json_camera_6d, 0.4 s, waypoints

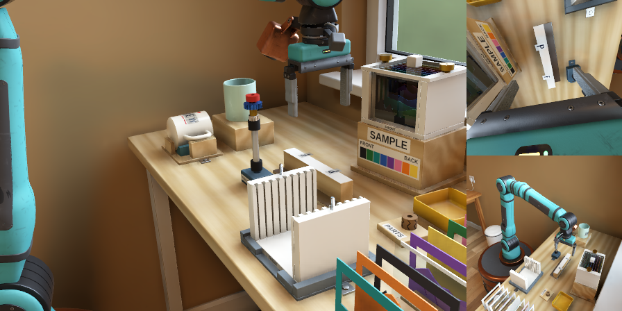R 168 -99 982, 7 93 37, -90 21 -37, 110. Base. Camera 1214, -7 -93 -36
{"arm": {"position": [0.168, -0.099, 0.982], "rotation": [0.425, 0.307, -0.852, -0.903, 0.214, -0.373], "gripper": 0.110}, "base": [0.000, 0.000, 0.000]}

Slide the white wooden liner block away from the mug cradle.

{"arm": {"position": [0.165, -0.134, 0.969], "rotation": [0.424, 0.306, -0.853, -0.903, 0.215, -0.372], "gripper": 0.110}, "base": [0.000, 0.000, 0.000]}
